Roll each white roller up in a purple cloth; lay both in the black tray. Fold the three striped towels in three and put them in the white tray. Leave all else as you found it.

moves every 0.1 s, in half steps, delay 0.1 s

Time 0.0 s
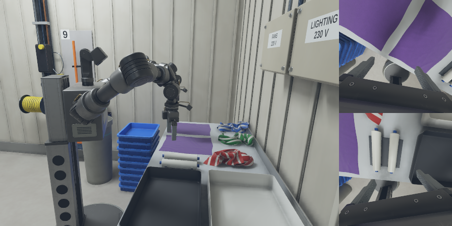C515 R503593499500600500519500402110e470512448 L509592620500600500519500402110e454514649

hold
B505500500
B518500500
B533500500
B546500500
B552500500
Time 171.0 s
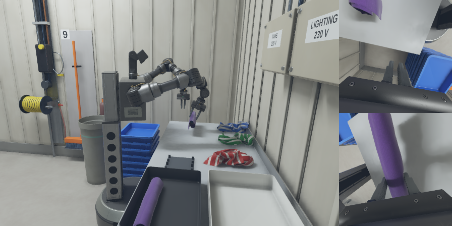C515 R545614652467594505593534486044e537528594 L531611717500600500401500515012e498518763

R477480473498500490500
R485486479498500492500
R490490486498500496500
R494494494
hold
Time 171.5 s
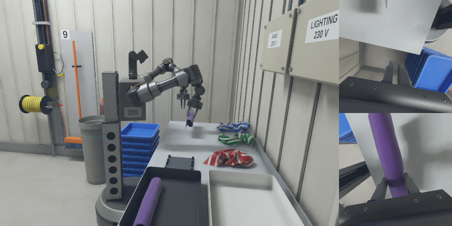C515 R541610647474596504595526486044e536525587 L531610717500600500401500515012e498518763

hold
hold
hold
B500500499
B500500498
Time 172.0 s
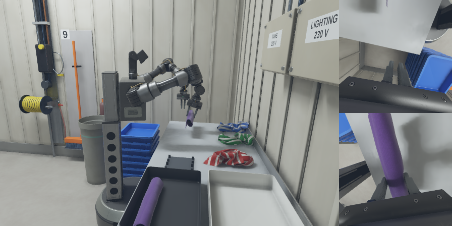C515 R541610647474596504595527486044e536525587 L531611717500600500401500515012e498518763

B500500496
B500500493
B500500491
B500500489
B500500488
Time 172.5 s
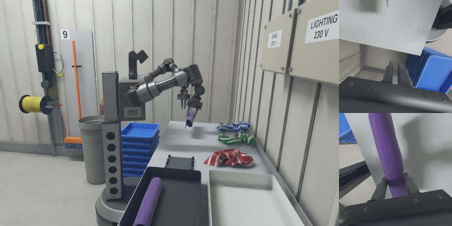C515 R541610644474596505595527484044e534525585 L533611714500600500401500517012e501518761

B500500486
B500500485
B500500484
B500500483
B500500483
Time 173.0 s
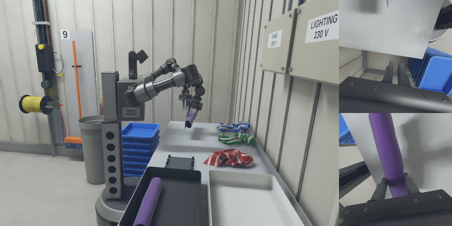C515 R540610637474596506594527478044e530525578 L536611708500600500403500522012e507518757

B500500483
B500500483
B500500483
B500500483
B500500484
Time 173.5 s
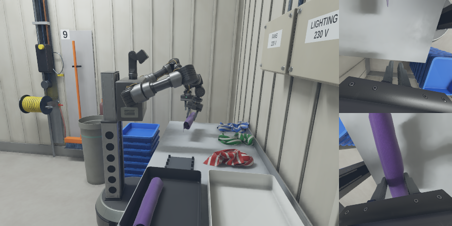C515 R540610630475596508592527472044e526525571 L540611700500600500404500529012e514518751

B500500486
B500500488
B500500489
B500500491
B500500493
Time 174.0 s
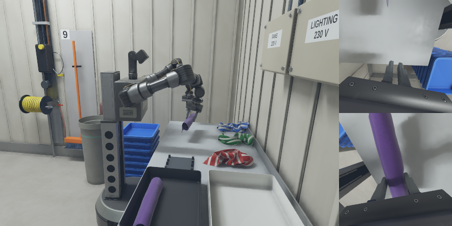C515 R538610624475596509591527468044e522525567 L542611695500600500406500533012e519518747

B500500495
hold
B500500499
B500500498
B500500496
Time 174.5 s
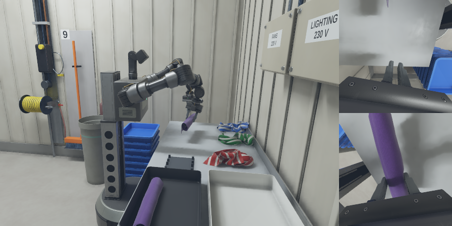C515 R538610623475596509591527467044e521525566 L543611693500600500406500534012e520518746

B500500494
B500500492
B500500489
B500500487
B500500486
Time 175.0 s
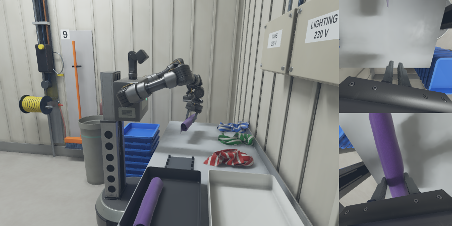C515 R537610619475596510589527464044e518525562 L544611689500600500407500537012e523518742

B500500485
B500500484
B500500484
B500500483
B500500483
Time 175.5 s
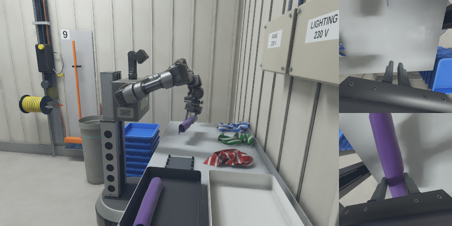C515 R535610612476596511587527459044e513525557 L546611682500600500409500543012e528518736

B500500483
B500500483
B500500484
B500500485
B500500486
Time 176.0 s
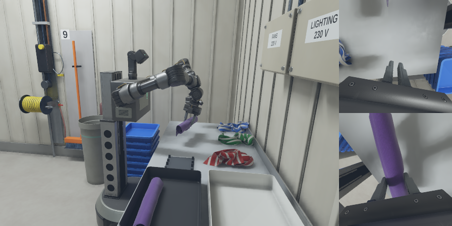C515 R533610605477596513585527454044e507525551 L548611674500600500412500548012e533518729

B500500487
B500500490
B500500492
B500500494
B500500496
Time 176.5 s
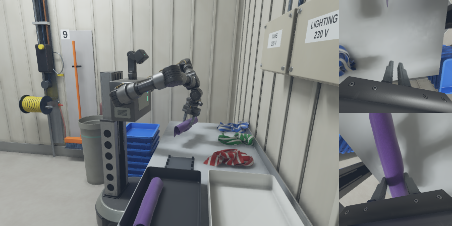C515 R531610601477596514583527450044e503525548 L549611669500600500414500552012e536518725

hold
B500500498
B500500497
B500500495
B500500493
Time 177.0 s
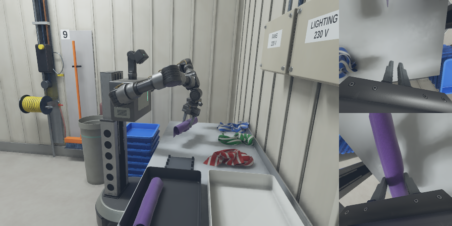C515 R531610600477596514582527449044e502525547 L549611668500600500415500553012e537518724

B500500491
B500500489
B500500487
B500500486
B500500485
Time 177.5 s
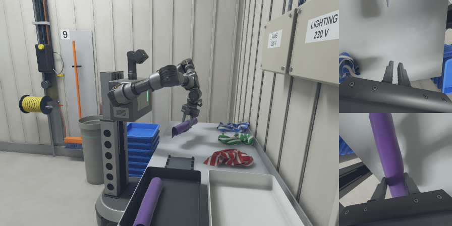C515 R529610596478596515580527446044e498525544 L550611663500600500417500556012e540518719

B500500484
B500500483
B500500483
B500500483
B500500482
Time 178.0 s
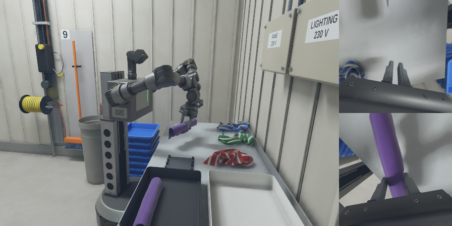C515 R525610589479596516577527441044e491525539 L551611655500600500421500561012e544518711

B500500483
B500500484
B500500486
B500500487
B500500489
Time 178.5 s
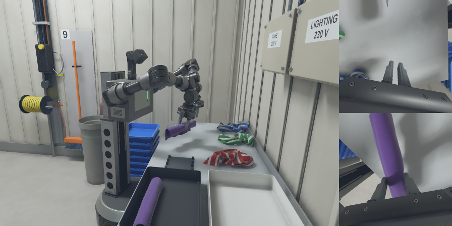C515 R521610583480596518573527437044e485525535 L551611647500600500424500565012e548518704

B500500490
B500500492
B500500495
B500500497
hold
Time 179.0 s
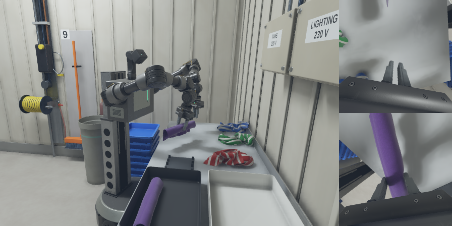C515 R519610580481596518571527435044e482525534 L551611643500600500426500568012e549518701

B500500498
B500500497
B500500494
B500500492
B500500490
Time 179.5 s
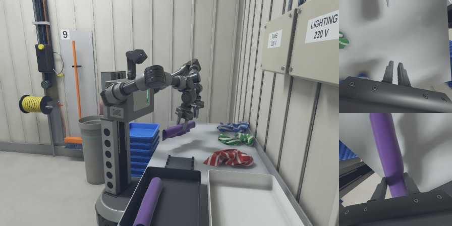C515 R518610579481596518570527434044e480525533 L551611642500600500427500569012e550518699

B500500489
B500500487
B500500485
B500500484
B500500483
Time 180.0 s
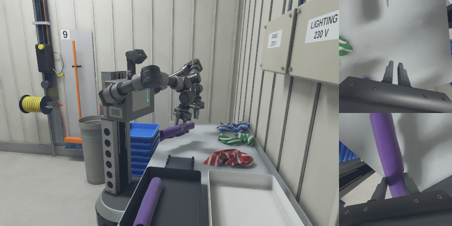C515 R515610574482596519567527431044e474525530 L550611635500600500431500572012e552518692

B500500483
B500500483
B500500483
B500500483
B500500483
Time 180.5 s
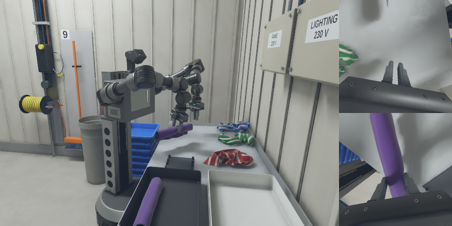C515 R510610568483596520562527426044e466525527 L549611627500600500435500576012e555518684

B500500485
B500500486
B500500487
B500500489
B500500491
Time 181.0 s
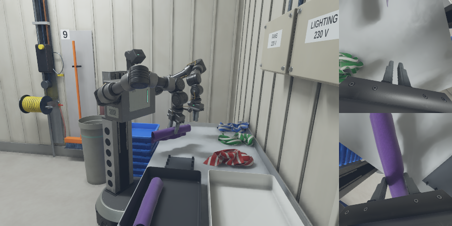C515 R506610564484596521558527423044e460525525 L548611620500600500440500580012e557518677

B500500493
B500500495
hold
hold
B500500498
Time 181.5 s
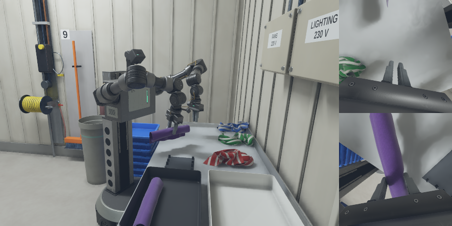C515 R504610562485596522557527422044e458525524 L547611618500600500441500581012e557518675

B500500496
B500500493
B500500491
B500500489
B500500488
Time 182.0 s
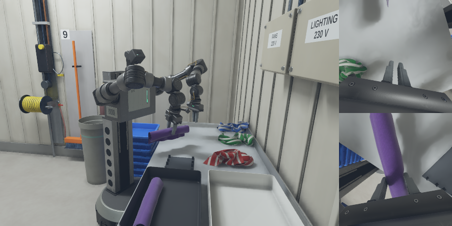C515 R502610560485596522555527421044e455525523 L546611615500600500443500582012e558518671

B500500486
B500500485
B500500484
B500500483
B500500483
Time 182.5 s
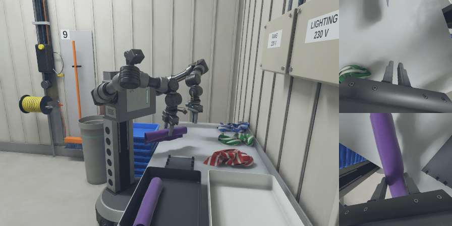C515 R497610556486596523551527418044e448525522 L544611608500600500448500585012e559518663

B500500483
B500500483
R500498500498500500500 B500500483
B500500484
B500500485
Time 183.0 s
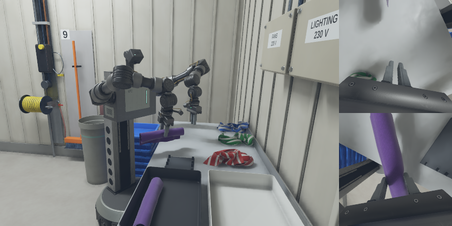C515 R491610551488597523545526415044e440525520 L542611601500600500453500588012e559518655

B500500487
B500500489
B500500490
B500500492
B500500494
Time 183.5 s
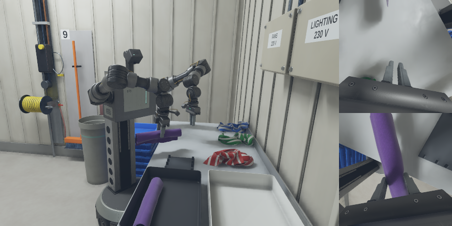C515 R487610548489597523541526413044e435525520 L539611595500600500457500590012e559518649

B500500496
hold
B500500499
B500500497
B500500495
